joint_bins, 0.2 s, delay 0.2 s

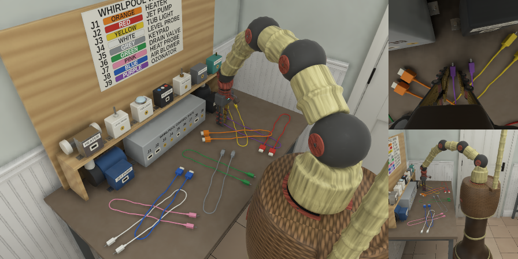R joints 51 62 19 59 0 39 -29, 484 -564 862, 0 1 -100, -38 -93 0, 24. Torso joints 412. Base. Camera 147 568 1777, 31 -70 -64, -92 -40 -1

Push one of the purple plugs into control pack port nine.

128 129 128 128 128 128 128 27 128 128 128 128
